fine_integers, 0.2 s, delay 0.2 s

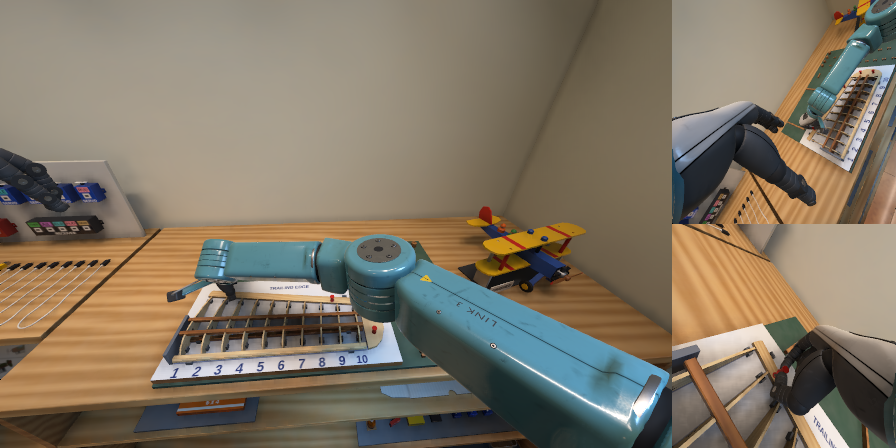R 641 93 36, 5 1 -100, 99 9 5, 0, tips 18 35 106, 19 55 108, 7 45 63. L 477 257 368, 0 0 -100, -76 65 0, 96, tips 15 12 123, 21 -106 124, 4 -106 125. Base. Head -19 32. Camera 175 -29 489, 81 -27 -52, -32 -95 0
64146,9348,3589,20964,22927,638,0,1786,3511,10599,1880,5484,10768,675,4491,6323,47745,25672,36829,13207,-28504,-9,9600,1519,1198,12310,2120,-10567,12424,411,-10621,12529,0,0,0,-3280,5510

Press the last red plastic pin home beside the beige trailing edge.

64139,9321,3127,20965,22925,626,40,1878,4205,10375,2004,4791,10380,675,4491,6223,47764,25677,36807,13206,-28503,-9,9600,1519,1198,12310,2120,-10567,12424,411,-10621,12529,-14,-12,-2,-3265,5514
